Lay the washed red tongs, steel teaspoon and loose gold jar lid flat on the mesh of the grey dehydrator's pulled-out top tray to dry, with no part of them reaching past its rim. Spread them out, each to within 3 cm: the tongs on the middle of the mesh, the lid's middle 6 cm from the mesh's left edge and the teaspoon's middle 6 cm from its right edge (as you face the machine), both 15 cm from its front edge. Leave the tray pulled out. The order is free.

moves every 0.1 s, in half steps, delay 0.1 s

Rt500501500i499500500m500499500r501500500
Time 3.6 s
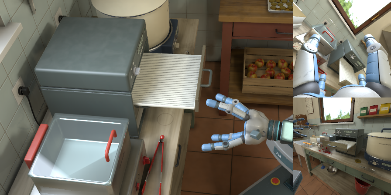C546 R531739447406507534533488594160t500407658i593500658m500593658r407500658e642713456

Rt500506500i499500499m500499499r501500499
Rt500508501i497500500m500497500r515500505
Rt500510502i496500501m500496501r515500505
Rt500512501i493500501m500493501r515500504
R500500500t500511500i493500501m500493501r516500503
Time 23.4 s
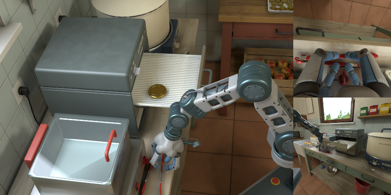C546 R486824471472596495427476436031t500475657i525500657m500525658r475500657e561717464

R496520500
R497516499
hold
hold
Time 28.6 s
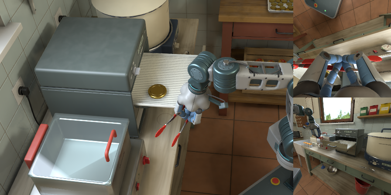C546 R513764484485598516404489475003t500489655i511500655m500511657r489500656e590707456

R482496603498506496500t499517490i474504482m498467474r533504475
R478502603498508496500t499517490i474504482m498467474r533504475
R470506600496510497500t499517490i474504482m498467474r533504475
R464514597496516497500t499517490i474504482m498466474r533504474
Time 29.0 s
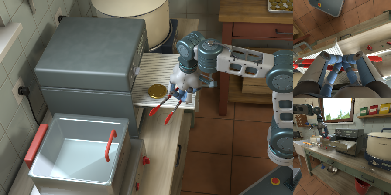C546 R508764505489598514402491481003t500489655i511500655m500511657r489500656e578708466

R459520592496520497500t499517490i474504482m498466473r533504474
R454524586495526498500t499517490i474504482m497466473r533504474
R455524579496532500500t499517490i474505482m497466473r533504474
R460520567497534504500t499517490i474505482m497466473r533504474
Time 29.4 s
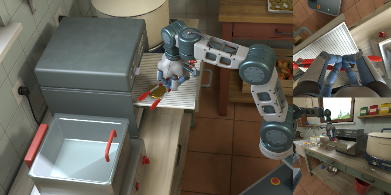C546 R499769524493599512400493500003t500489655i511500655m500511657r489500656e563712479

R465514556498536505500t499517490i474505482m497466473r533504474
R471510546499536507500t499516490i475505483m497466473r533504474
R473508540501536506500t499516490i475505483m497466473r533504474
R477506534501536506500t499516490i475505483m497466473r533505474
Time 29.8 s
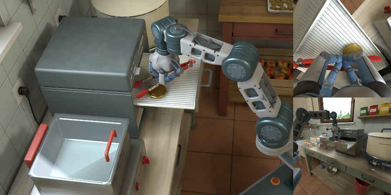C546 R493772535493599512404490527003t500489655i511500655m500511657r489500656e554717487

R480506532499536507500t499516491i475505483m497466473r533505474
R485506528499536507500t499516491i475505483m497466473r533505474
R487504522501534506500t499516491i475505483m497466473r533505474
R488506520501532506500t499516491i475505484m497466473r533505474
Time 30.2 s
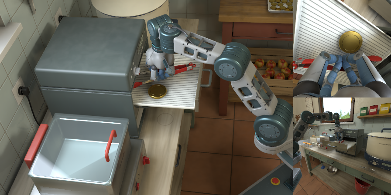C546 R489774541492599514415486551003t500489655i511500655m500511657r489500656e549720491

R489508519500530504500t499516491i475505484m497466473r533505474
R493508513500526504500t499516491i475506484m497466473r533505474
R496510509501522502500t499516491i475506484m497466473r533505474e482512505
R497510504501520502500t499516491i476506484m497466473r533505474e483512502
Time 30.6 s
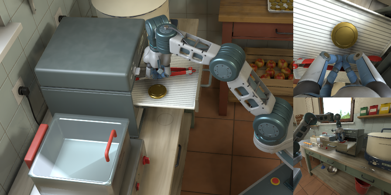C546 R487776544492599515428484567003t500489655i511500655m500511657r489500656e546723493

R497510504500516500500t499516491i476506484m497466473r533505474e491506504
R501510502500512500500t499516491i476506484m497466473r533505473
R503508501500510500500t499515491i476506484m497466473r533505473
Rt499515491i476506484m497466472r534505473
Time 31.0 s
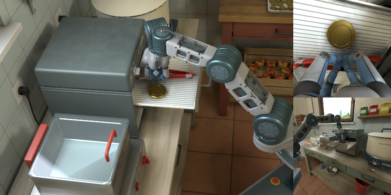C546 R487778545493598516435484574003t500489655i512500655m500511657r489500656e544724494

Rt499515491i476506484m497466472r534505473
Rt499515491i476506484m497466472r534506473
Rt499515492i476506485m497466473r534506474
R500504500t499511494i482503489m497473481r527503481
Rt500504498i494502497m499490495r510502495
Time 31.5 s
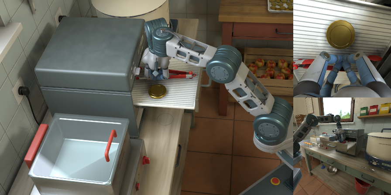C546 R487778545494598516435484574003t500489655i512500655m500511657r489500656e544724494

Rt500499500i501500500m500501500r499500500
Rt500497500i503500500m500503500r497500500
Rt500495500i505500500m500505499r495500499
Rt500490501i510500501m500511499r490500499
